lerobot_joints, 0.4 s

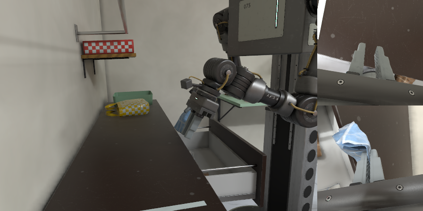R joints -24 6 -41 136 67 -45 -117, 347 -196 920, 76 -7 -64, 62 -21 76, 3. L joints 14 -3 -21 108 15 -94 -6, 547 114 940, 45 -15 -88, -24 -97 4, 18. Torso joints 860. Base. Camera 896 662 1162, -42 -89 -20, -90 43 -4
{"right_j1.pos": -23.6, "right_j2.pos": 5.8, "right_j3.pos": -41.0, "right_j4.pos": 136.1, "right_j5.pos": 67.1, "right_j6.pos": -44.7, "right_j7.pos": -117.0, "right_grip.pos": 3, "left_j1.pos": 14.2, "left_j2.pos": -2.8, "left_j3.pos": -20.8, "left_j4.pos": 107.8, "left_j5.pos": 15.1, "left_j6.pos": -94.0, "left_j7.pos": -6.4, "left_grip.pos": 17, "t1.pos": 860.1, "forward.pos": 0.0, "left.pos": 0.0, "turn_left.pos": 0.0}

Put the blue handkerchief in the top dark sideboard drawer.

{"right_j1.pos": -27.2, "right_j2.pos": 16.9, "right_j3.pos": -38.9, "right_j4.pos": 140.4, "right_j5.pos": 66.9, "right_j6.pos": -54.2, "right_j7.pos": -108.1, "right_grip.pos": 3, "left_j1.pos": 14.2, "left_j2.pos": -2.8, "left_j3.pos": -20.9, "left_j4.pos": 107.7, "left_j5.pos": 15.1, "left_j6.pos": -94.0, "left_j7.pos": -6.4, "left_grip.pos": 17, "t1.pos": 860.1, "forward.pos": -0.1, "left.pos": 0.0, "turn_left.pos": 0.0}
